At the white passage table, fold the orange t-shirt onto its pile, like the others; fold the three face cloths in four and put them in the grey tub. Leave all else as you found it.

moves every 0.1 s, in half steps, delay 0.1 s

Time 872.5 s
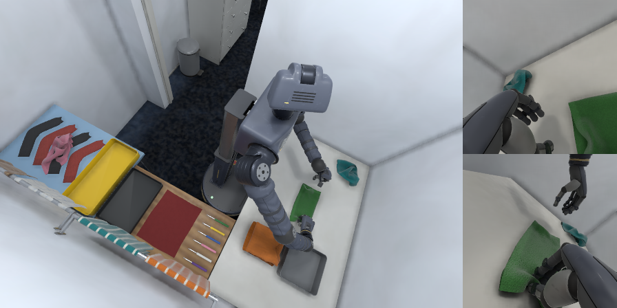C568 R648824274512597523544474586001t519536624i522554626m504550627r487547622l472549610e584725251 L675800332500600500400500509040t515481624i521425625m504426625r488425622l472423609e627753413

R502480507494500504500
R502474505494500504500
R502470505494500504500
R502468505492500504500
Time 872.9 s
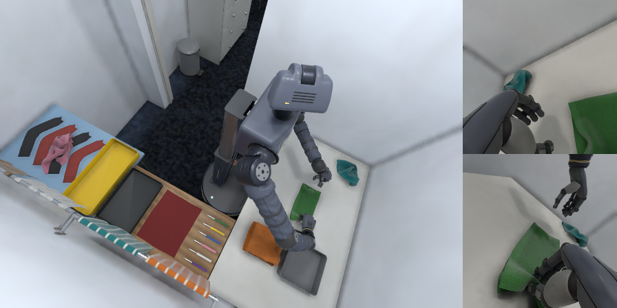C568 R648820275510598520545478587001t519536624i522554626m504550627r487547622l472549610e584720246 L675800332500600500400500509040t515481624i521425625m504426625r488425622l472423609e627753413

R504468508492500504500
R502472505494498504500
R502476505497498503500 L500500500
R503482503497500503500
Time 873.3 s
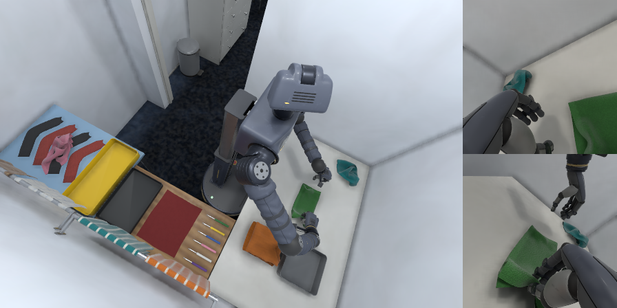C568 R649813276507599515545484588001t519535625i522553626m504550627r487547622l472549610e585712241 L675800332500600500400500509040t515481624i521425625m504426625r488425622l472423609e627753413

R501488503
hold
R498498499
R498500499498500499500
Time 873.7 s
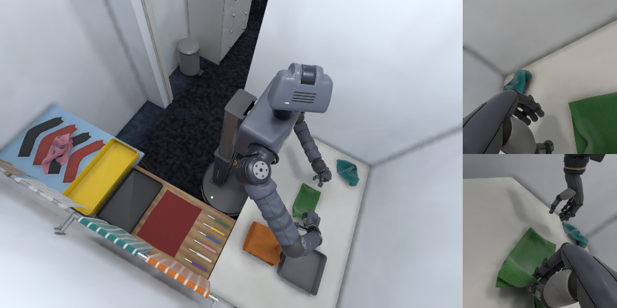C568 R649811277506599513545485588001t519535625i522553626m504550627r487547622l472549610e586709240 L675800332500600500400500509040t515481624i521425625m504426625r488425622l472423609e627753413

R500500500
hold
R502498501
R502494505499504502500
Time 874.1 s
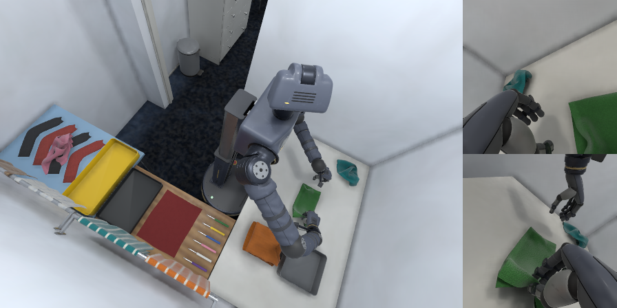C568 R649811276507599512545486588001t519535625i522553626m504550627r487547622l472549610e585709240 L675800332500600500400500509040t515481624i521425625m504426625r488425622l472423609e627753413

R505490510497508501500
R509482516497512503500
R512474519496514505500
R515466523494518504500
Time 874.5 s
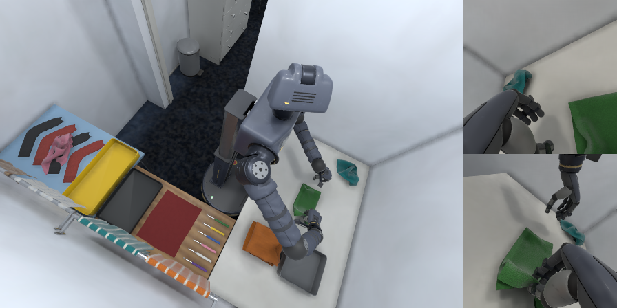C568 R651808279505599510551488585001t519535625i522553626m504550627r487547622l472549610e586706239 L675800332500600500400500509040t515481624i521425625m504426625r488425622l472423609e627753413

R515462523492522504500
R511460517492526504500
R507458509494528504500
R505462504496528505500
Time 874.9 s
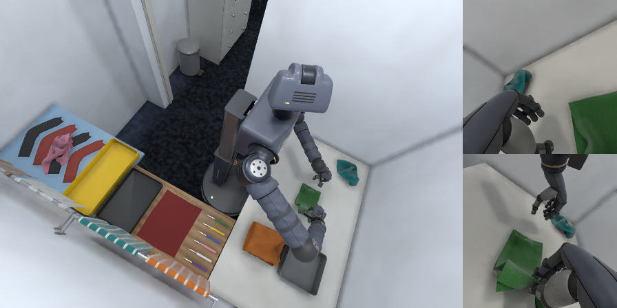C568 R653799283504600505566494575001t518535625i522553626m504550627r487547622l472549610e590695238 L675801332500600500400500509040t515481624i521425625m504426625r488425622l472423609e627753413

R502468501499526504500
R500470500499526504500
R503470499497528503500
R502470501497528503500
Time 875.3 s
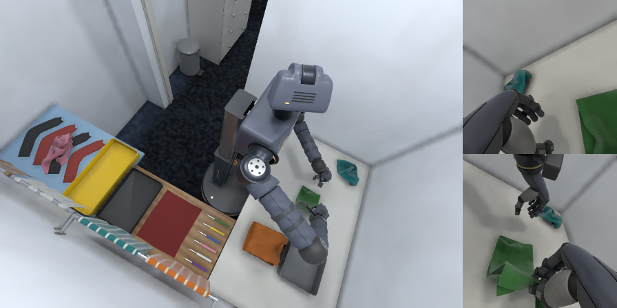C568 R654792283502600502580497560001t517535625i522553626m504550627r487547622l472549610e593685237 L675801332500600500400500509040t515481624i521425625m504426625r488425622l472423609e627753413

R500470500499528504500
R500470500499526502500
R500474500497522501500
R500482500497516501500
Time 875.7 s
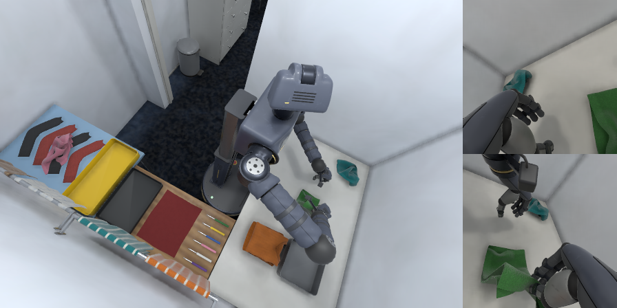C568 R654785283501600501591499542001t517535624i522553626m504550627r487547622l472549610e595676238 L675801332500600500400500509040t515481624i521425625m504426625r488425622l472423609e627753413

R500488500499510502500
R502492501499506502500
hold
R500500500
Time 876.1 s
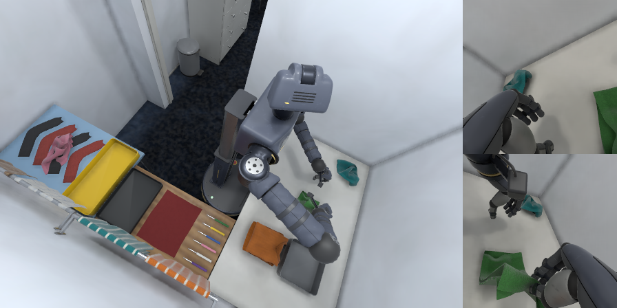C568 R654783283500600500594500535001t516536624i522553626m504550627r487547622l472549610e596672240 L675800332500600500400500509040t515481624i521425625m504426625r488425622l472423609e627753413

hold
hold
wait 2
Re492508493
Re484518486
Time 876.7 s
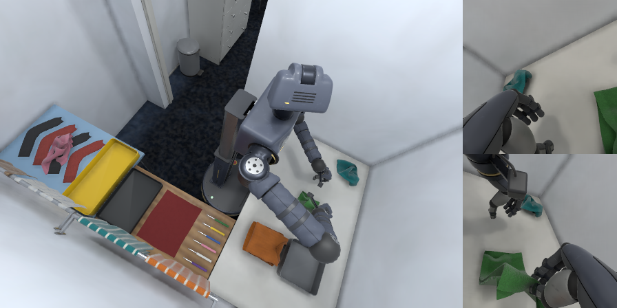C568 R654783283500600500593500536001t516536624i522553626m504550627r487547622l472549610e596672240 L675801332500600500400500509040t515481624i521425625m504426625r488425622l472423609e627753413

Re479526482
Re475526480
Re477530483
Re473530481
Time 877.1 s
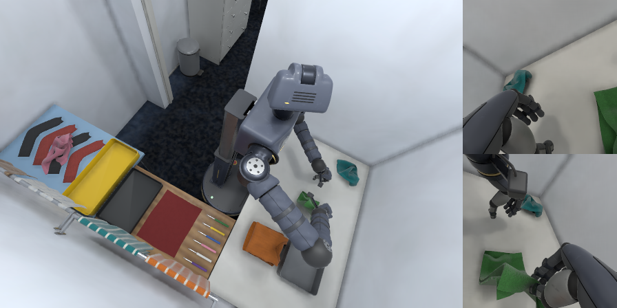C568 R654783283500600500593500535001t516536624i522553626m504550627r487547622l472549610e591677236 L675801332500600500400500509040t515481624i521425625m504426625r488425622l472423609e627752413

Re472536483
Re469542484
R500500500e467546486
Re464548487
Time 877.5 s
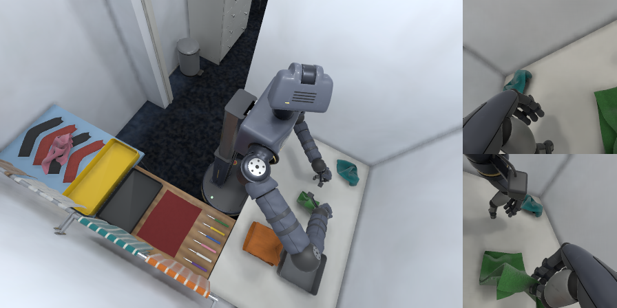C568 R654783283500600500594500535001t516536624i522553626m504550627r487547622l472549610e585684232 L675800332500600500400500509040t515481624i521425625m504426625r488425622l472423609e627752413

Re462550488
Re460556492
Re460562498
Re461562503
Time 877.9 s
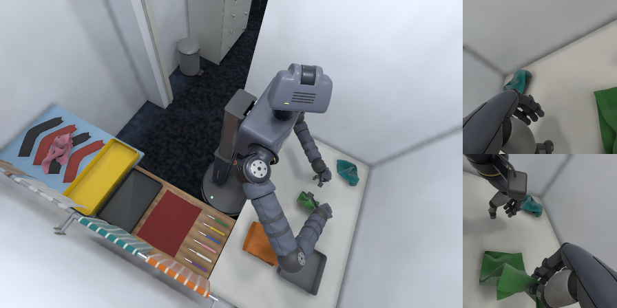C568 R654783283500600500593500535001t516536624i522553626m504550627r487547622l472549610e577696230 L675801332500600500400500509040t515481624i521425625m504426625r488425622l472423609e627753413

Re461562507
Re462564511
Re464564517
Re466564522
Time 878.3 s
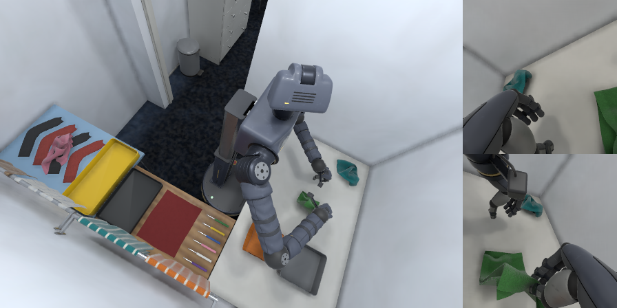C568 R654783283500600500593500536001t516536624i522553626m504550627r487547622l472549610e569710231 L675801332500600500400500509040t515481624i521425625m504426625r488425622l472423609e627753413

Re468564529
Re470564534
Re477552532
hold
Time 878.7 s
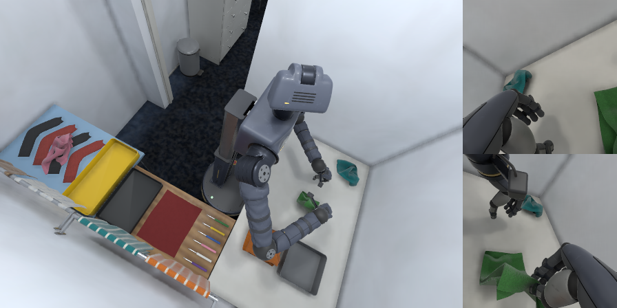C568 R654783283500600500593500536001t516536624i522553626m504550627r487547622l472549610e562724237 L675800332500600500400500509040t515481624i521425625m504426625r488425622l472423609e627753413

hold
hold
hold
hold
R500490500500502500500
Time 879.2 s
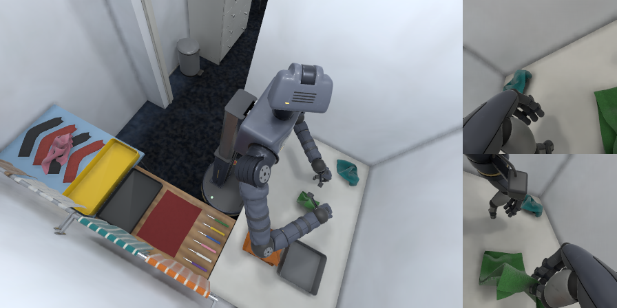C568 R654783283500600500593500536001t516536624i522553626m504550627r487547622l472549610e560727239 L675801332500600500400500509040t515481624i521425625m504426625r488425622l472423609e627753413

R498478499500504500500
R499466497500506500500
R500456496500508500500
R500446494500508500500
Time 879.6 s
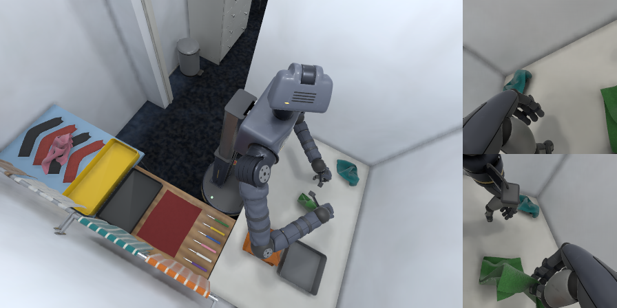C568 R654778282500600500595500532001t516536624i522553626m504551627r487547622l472549610e560726238 L675801332500600500400500509040t515481624i521425625m504426625r488425622l472423609e627753413

R498442489499510502500
R495440483499512502500
R494440481500514500500
R493444474500516500500
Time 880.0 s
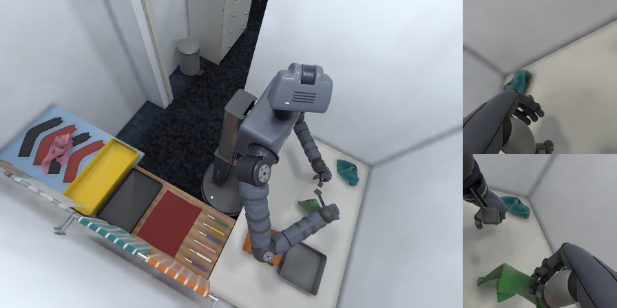C568 R653765279500600500597500525001t516536624i522553626m504551627r487547622l472549610e560722236 L675801332500600500400500509040t515481624i521425625m504426625r488425622l472423609e627753413

R491450467500518500500t506546472
R489456460502520501500
R485464454501520503500
R483470449499518502500
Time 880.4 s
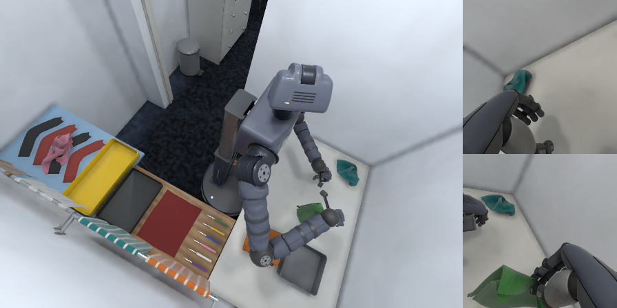C568 R651754271500600500599500511001t515536624i522552626m504551627r487547622l472549610e557718232 L675801332500600500400500509040t515481624i521425625m504426625r488425622l472423609e627753413

R483474447500516500500
R482478444500516500500
R478482443500516500500
R476486444499516502500
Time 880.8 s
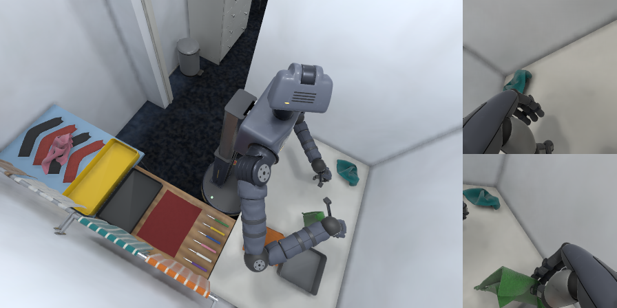C568 R647749259500600500600500498001t515536624i522552626m504551627r487547622l472549610e551714229 L675801332500600500400500509040t515481624i521425625m504426625r488425622l472423609e627753413

R476490444499516502500
R474496443500518500500
R471498445500520500500
R471498445500520500500
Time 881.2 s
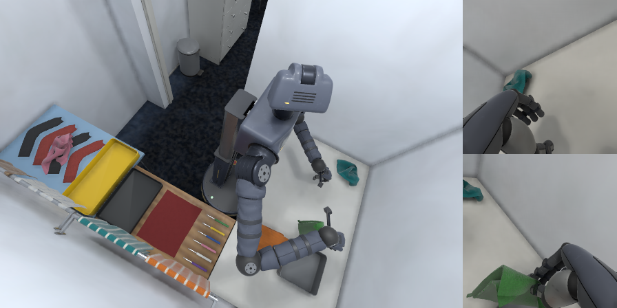C568 R642747247500600500599500485001t514536624i522552626m504552627r487547622l472549610e543710226 L675801332500600500400500509040t515481624i521425625m504426625r488425622l472423609e627753413

R471500445500520500500
R469502446499518502500
R469500446499518502500
R469500446500520500500
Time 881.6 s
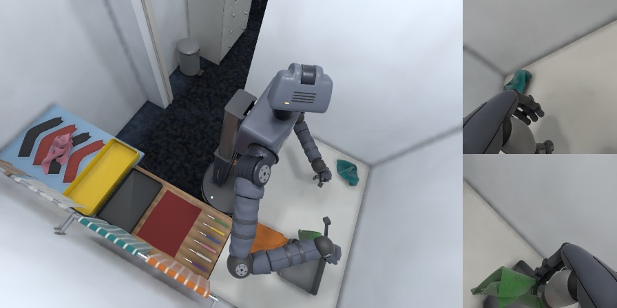C568 R635747234500600500596500471001t514536624i522552626m504552628r487547622l472549610e534706225 L675800332500600500400500509040t515481624i521425625m504426625r488425622l472423609e627753413

R470498448500518500500
R472498454500516500500
R475500459500514500500
R481500470500510500500
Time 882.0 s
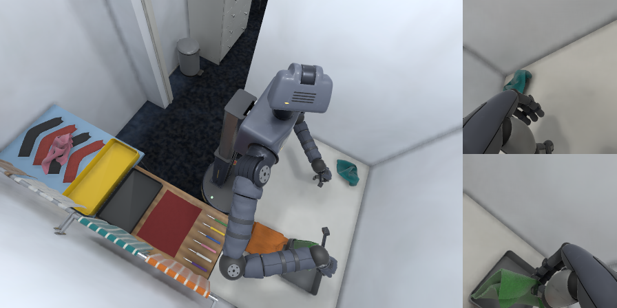C568 R629747223500600500591500458001t513536624i522552626m504552628r487547622l472549610e527702224 L675800332500600500400500509040t515481624i521425625m504426625r488425622l472423609e627753413

R486500480500506500500
R493500489499504502500
hold
hold
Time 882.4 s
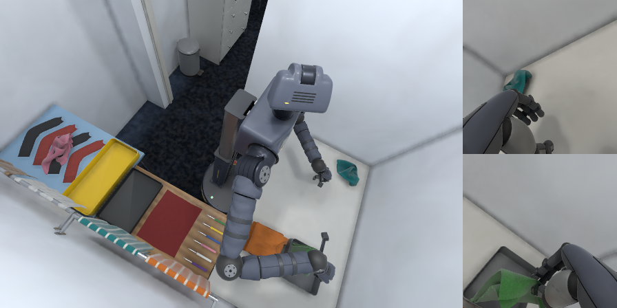C568 R626747219500600500589501454001t513536624i522552626m504552628r487547622l472549610e524700224 L675800332500600500400500509040t515481624i521425625m504426625r488425622l472423609e627753413

R499500502
Re499492497
hold
hold
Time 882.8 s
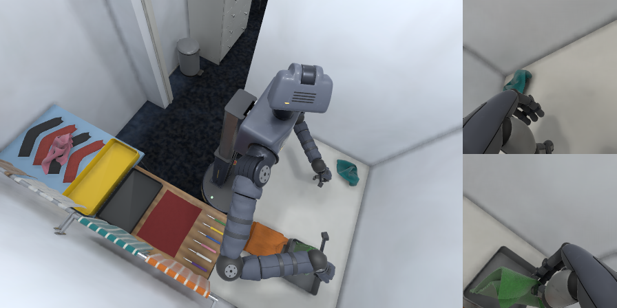C568 R626747219499600500589501454001t513536624i522552626m504552628r487547622l472549610e524700224 L675801332500600500400500509040t515481624i521425625m504426625r488425622l472423609e627753413

hold
hold
hold
hold
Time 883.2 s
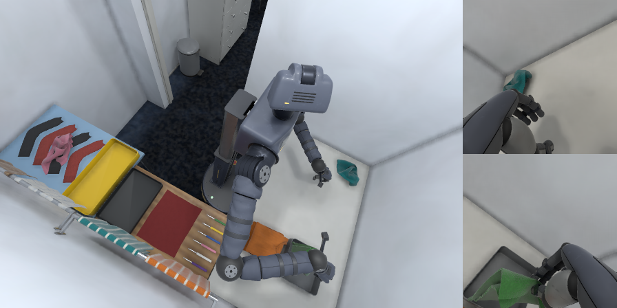C568 R626747219499600500589501455001t513536624i522552626m504552628r487547622l472549610e524699224 L675800332500600500400500509040t515481624i521425625m504426625r488425622l472423609e627753413

hold
hold
hold
hold
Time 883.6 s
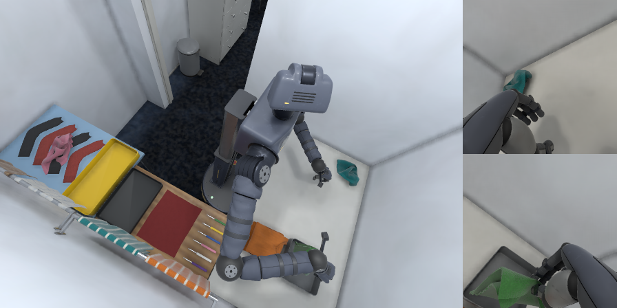C568 R626747219499600500589501455001t513536624i522552626m504552628r487547622l472549610e524699224 L675800332500600500400500509040t515481624i521425625m504426625r488425622l472423609e627753413

hold
hold
hold
hold
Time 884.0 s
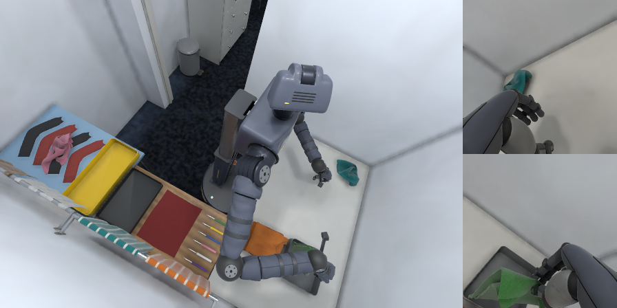C568 R626747219499600500589501455001t513536624i522552626m504552628r487547622l472549610e524699224 L675800332500600500400500509040t515481624i521425625m504426625r488425622l472423609e627753413

hold
hold
hold
hold
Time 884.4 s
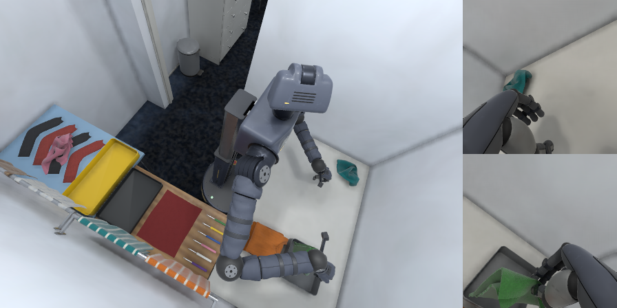C568 R626747219499600500589501455001t513536624i522552626m504552628r487547622l472549610e524699224 L675801332500600500400500509040t515481624i521425625m504426625r488425622l472423609e627753413

hold
hold
hold
hold
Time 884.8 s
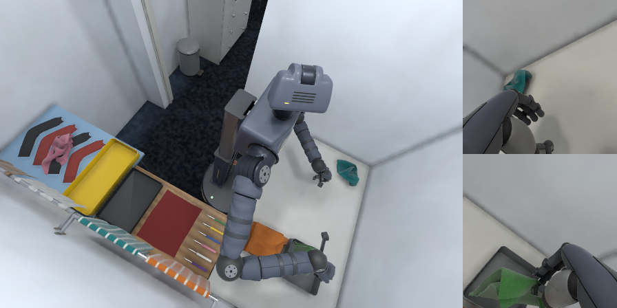C568 R626747219499600500589501455001t513536624i522552626m504552628r487547622l472549610e524699224 L675800332500600500400500509040t515481624i521425625m504426625r488425622l472423609e627753413

hold
hold
hold
R503500497
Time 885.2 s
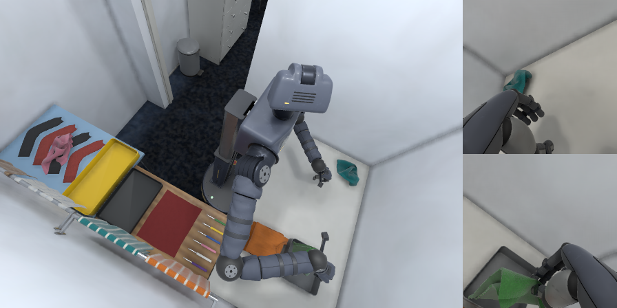C568 R626747219499600500589501455001t513536624i522552626m504552628r487547622l472549610e524699224 L675800332500600500400500509040t515481624i521425625m504426625r488425622l472423609e627753413

R507500492
R510500489
R514504486
R514510486
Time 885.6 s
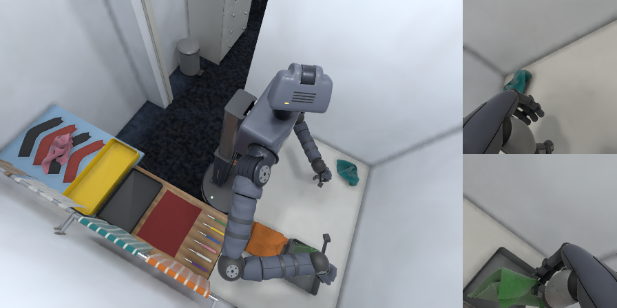C568 R628747217499600500589501455001t513536624i522552626m504552628r487547622l472549610e525700224 L675800332500600500400500509040t515481624i521425625m504426625r488425622l472423609e627753413

R511514487
R507520492
R501526498
R497530503
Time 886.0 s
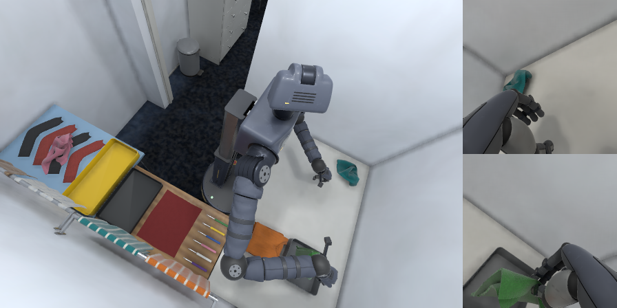C568 R630751215499600500589501455001t513536624i522552626m504552628r487547622l472549610e528702224 L675801332500600500400500509040t515481624i521425625m504426625r488425622l472423609e627753413

R495528502
R490524505
R484520509
R479512511
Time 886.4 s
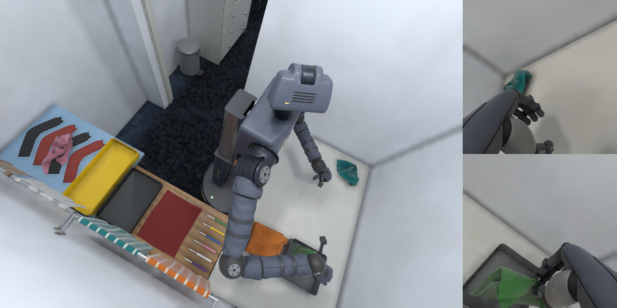C568 R628757216499600500589501455001t513536624i522552626m504552628r487547622l472549610e527704225 L675801332500600500400500509040t515481624i521425625m504426625r488425622l472423609e627753413

R474508514
R474506514
R474506514
R479512511
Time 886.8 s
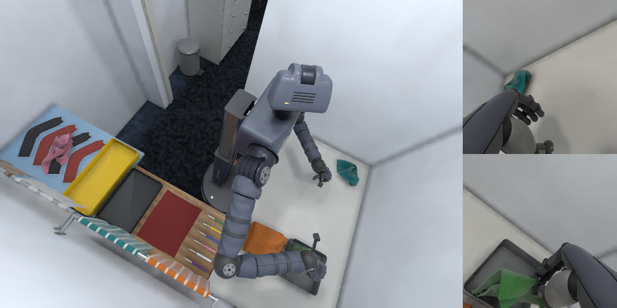C568 R623759219500600500589500454001t513536624i522552626m504552628r487547622l472549610e522702225 L675800332500600500400500509040t515481624i521425625m504426625r488425622l472423609e627753413

R484518509
R489520507
R494520504
R497516501
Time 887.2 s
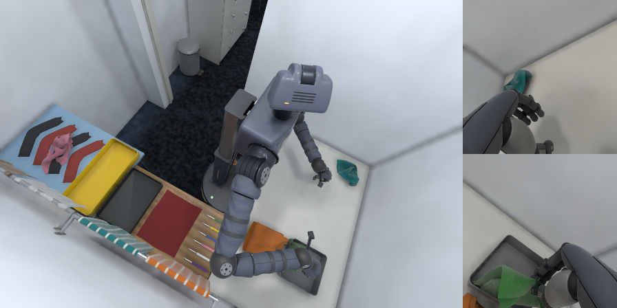C568 R620763221499600500589501455001t513536624i522552626m504552628r487547622l472549610e519701226 L675800332500600500400500509040t515481624i521425625m504426625r488425622l472423609e627753413

R500512500
R500506500
hold
hold
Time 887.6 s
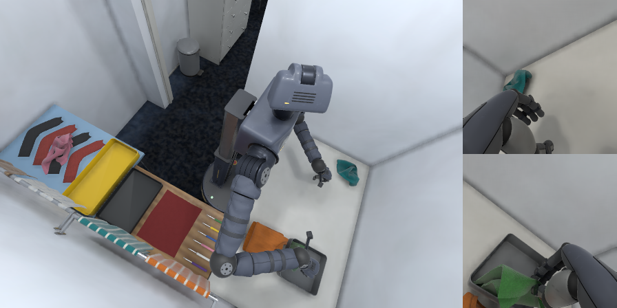C568 R620765221499600500589501455001t513536624i522552626m504552628r487547622l472549610e519702226 L675800332500600500400500509040t515481624i521425625m504426625r488425622l472423609e627753413

hold
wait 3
R504504500
R510508495
R516514491
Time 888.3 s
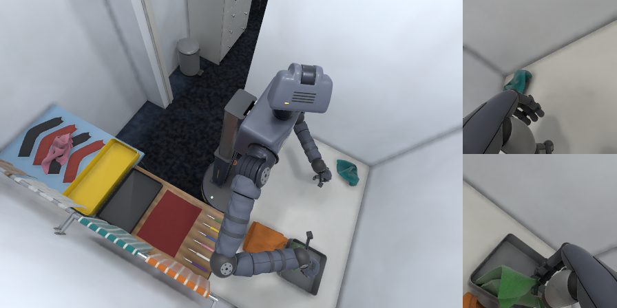C568 R620765220499600500589501455001t513536624i522552626m504552628r487547622l472549610e519702226 L675800332500600500400500509040t515481624i521425625m504426625r488425622l472423609e627753413

R521516489
R526520486
R531522486
R531524486
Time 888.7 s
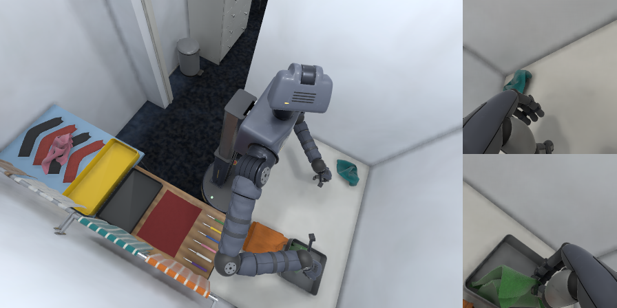C568 R624769218499600500589501455001t513536624i522552626m504552628r487547622l472549610e523706227 L675800332500600500400500509040t515481624i521425625m504426625r488425622l472423609e627753413

R532526484
R532524484
R532524484
R532524484
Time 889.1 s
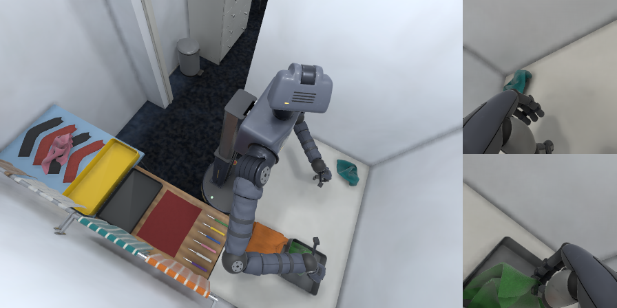C568 R632775215499600500589501455001t513536624i522552626m504552628r487547622l472549610e531712228 L675800332500600500400500509040t515481624i521425625m504426625r488425622l472423609e627753413

R532524484
R532522484
R531524486
R531524486
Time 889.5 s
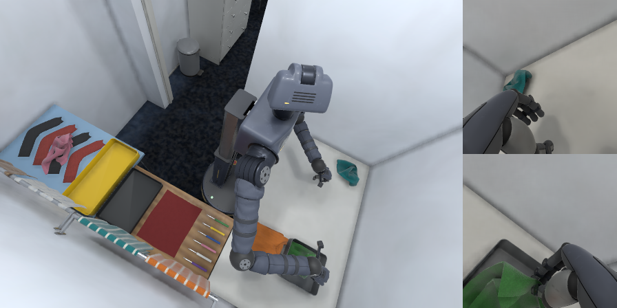C568 R639780211499600501589501455001t513536624i522552626m504552628r487547622l472549610e538717229 L675800332500600500400500509040t515481624i521425625m504426625r488425622l472423609e627753413

R530524483e534508506
R530524483
R532522484
R531524486
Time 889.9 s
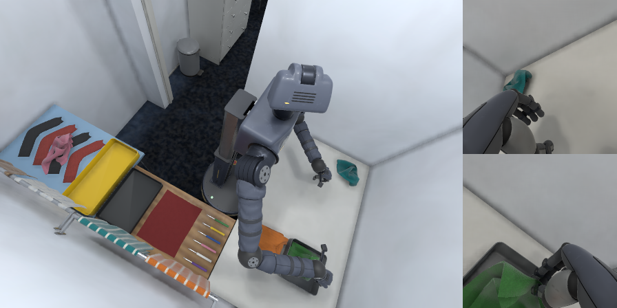C568 R645786207499600500589501455001t513536624i522552626m504552628r487547622l472549610e547719231 L675800332500600500400500509040t515481624i521425625m504426625r488425622l472423609e627753413

R532522484
R529522485
R524518487
R516514491
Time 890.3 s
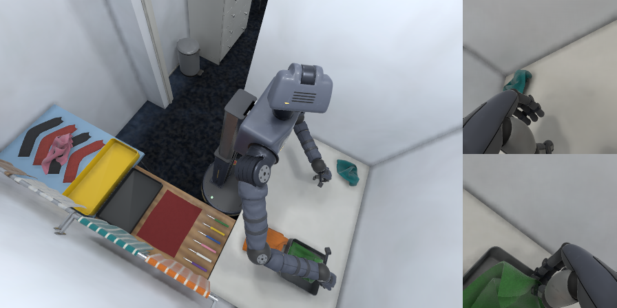C568 R652791204499600501589501455001t513536624i522552626m504552628r487547622l472549610e556721234 L675801332500600500400500509040t515481624i521425625m504426625r488425622l472423609e627753413

R511508493
R505504498
hold
hold
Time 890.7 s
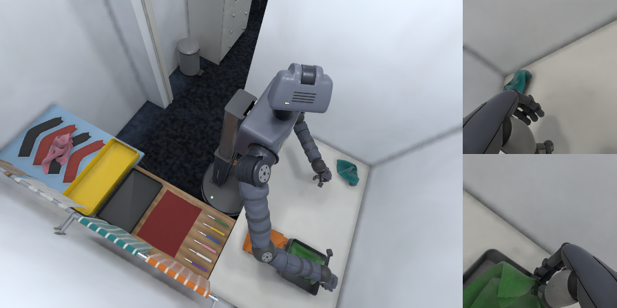C568 R655793202499600500589501455001t513536624i522552626m504552628r487547622l472549610e560722235 L675801332500600500400500509040t515481624i521425625m504426625r488425622l472423609e627753413

hold
hold
R495490502
R490480505
R484468509
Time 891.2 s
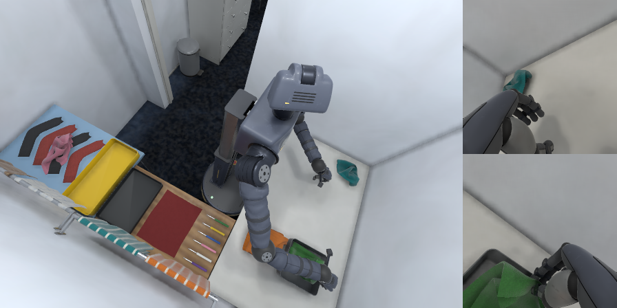C568 R655792203499600500589501455001t513536624i522552626m504552628r487547622l472549610e559722235 L675801332500600500400500509040t515481624i521425625m504426625r488425622l472423609e627753413

R479456511
R476446513
R475440514
R477438517
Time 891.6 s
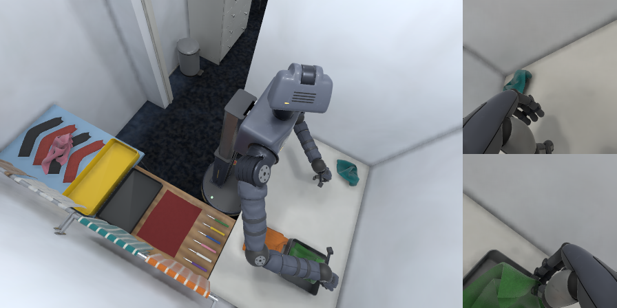C568 R650783205500600500589500454001t513536624i522552626m504552628r487547622l472549610e552719232 L675801332500600500400500509040t515481624i521425625m504426625r488425622l472423609e627753413

R479436516
R485434512e475468482
R490432509
R494432511
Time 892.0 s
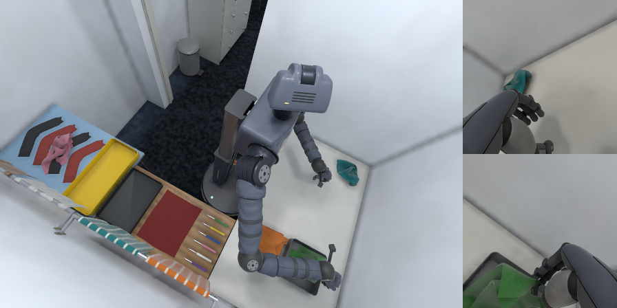C568 R646769208500600500589500454001t513536624i522552626m504552628r487547622l472549610e545713228 L675800332500600500400500509040t515481624i521425625m504426625r488425622l472423609e627753413

R497432509
R498432510
R501434515
R511446523
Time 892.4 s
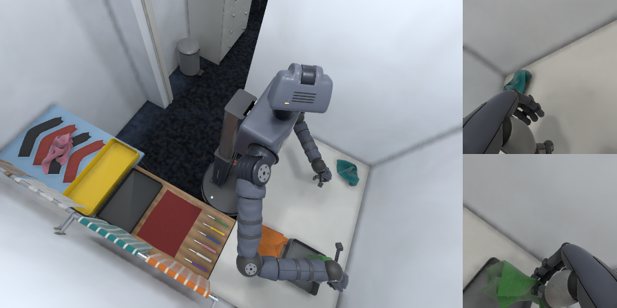C568 R645754210500600500589500454001t513536624i522552626m504552628r487547622l472549610e543708225 L675801332500600500400500509040t515481624i521425625m504426625r488425622l472423609e627753413

R524460532
R539478540500500500500
R549492546
R553496547
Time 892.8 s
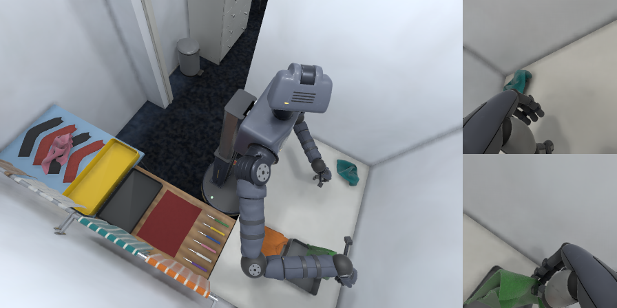C568 R650745217500600500589500454001t513536624i522552626m504552628r487547622l472549610e548707225 L675800332500600500400500509040t515481624i521425625m504426625r488425622l472423609e627753413

R553498547
R551498547e555504514
R549498546
R549498546
